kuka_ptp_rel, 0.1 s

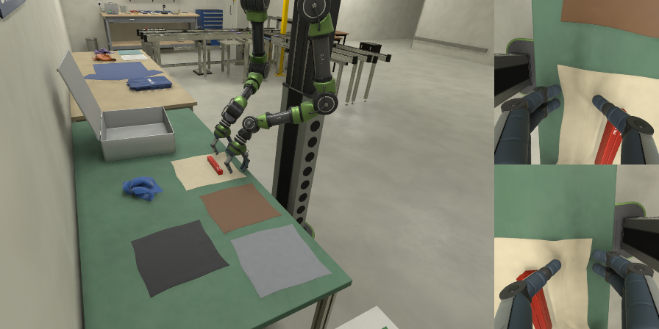R joints -38 -23 94 -35 -44 -121, 307 -98 28, 0 0 -100, -100 1 0, 46, tips 0 -32 145, 12 31 146, -12 31 147. L joints -36 -22 94 -33 -43 -125, 319 101 28, -1 0 -100, 100 0 -1, 47, tips 0 32 146, 12 -31 147, -12 -31 146. Torso joints 816. Base. Camera 907 1238 817, -42 -75 -51, -88 47 4

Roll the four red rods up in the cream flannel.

R: PTP_REL {A1 -0.10, A2 0.04, A3 -0.41, A4 -0.27, A5 0.24, A6 0.42}
R: GRIP(46.2)
L: PTP_REL {A1 0.03, A2 0.12, A3 -0.46, A4 -0.19, A5 0.30, A6 0.25}
L: GRIP(47.3)
